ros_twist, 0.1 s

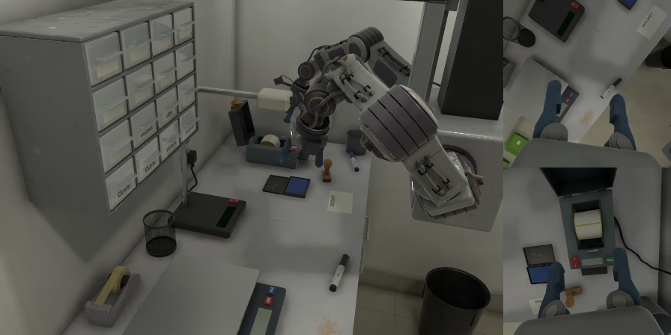R 472 -483 186, 33 3 -94, 12 -99 2, 72. L 328 119 321, 23 -29 -93, -93 -36 -12, 72. Base. Camera 201 978 754, 24 -85 -47, -96 -28 2

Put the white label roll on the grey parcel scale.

right_twist: {linear: {x: 0.093, y: 0.001, z: -0.110}, angular: {x: 0.06, y: -0.04, z: -0.28}}
right_gripper: {position: 0.072}
left_twist: {linear: {x: 0.000, y: 0.000, z: 0.000}, angular: {x: 0.00, y: 0.00, z: 0.00}}
left_gripper: {position: 0.072}
cmd_vel: {linear: {x: 0.000, y: 0.000}, angular: {z: 0.00}}
